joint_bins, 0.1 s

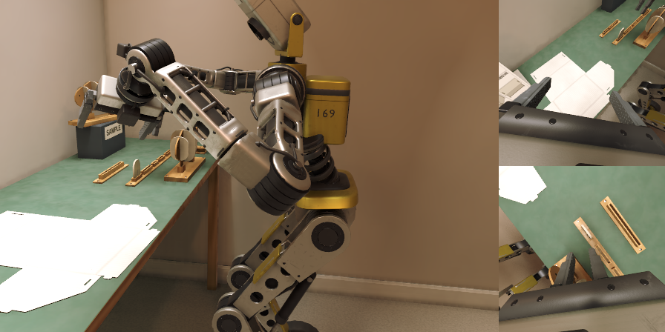R joints 80 47 -73 103 -91 81 -11, 475 -147 160, 14 31 -94, 91 -42 0, 27. L joints -19 65 55 120 105 -86 138, 363 369 276, 57 -50 -65, -79 -55 -27, 110. Torso joints 324. Base. Camera -3 1155 443, 11 -95 -28, -99 -13 4

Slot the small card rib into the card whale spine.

126 119 126 114 130 128 107 64 128 128 128 128 128 128 128 255 128 128 128 128
